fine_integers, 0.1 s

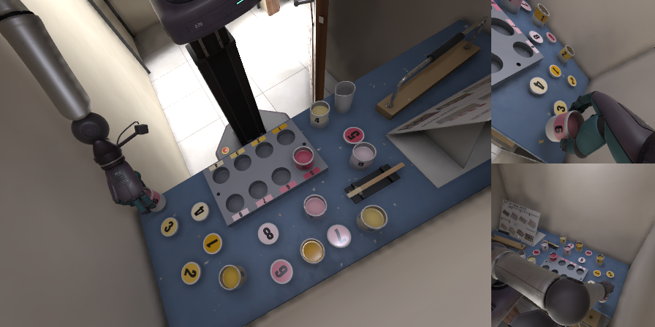R 357 -399 111, 2 -21 -98, 100 5 1, 48, tips 16 13 125, 24 75 125, 6 76 125, -10 41 57, -21 41 52. Base. Camera 733 -88 697, -47 -2 -88, 43 87 -25
35750,-39921,11075,20528,21595,-2062,4755,1554,1317,12453,2372,7538,12531,560,7605,12510,-959,4094,5709,-2148,4057,5234,0,0,0

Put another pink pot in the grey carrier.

37637,-33948,11491,20525,21636,-2038,3252,1688,4363,11835,2200,6029,12232,545,6105,12088,-1009,4141,5659,-2144,4142,5062,-22,-2,-2
